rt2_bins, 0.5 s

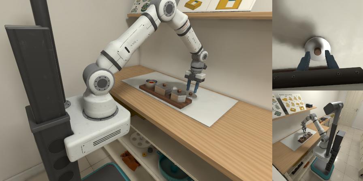R 641 -129 53, 0 0 -100, 2 -100 0, 40. Base. Camera -187 -531 433, 59 68 -43, 77 -64 4

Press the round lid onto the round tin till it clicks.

0 127 127 116 128 128 128 163 128 128 128
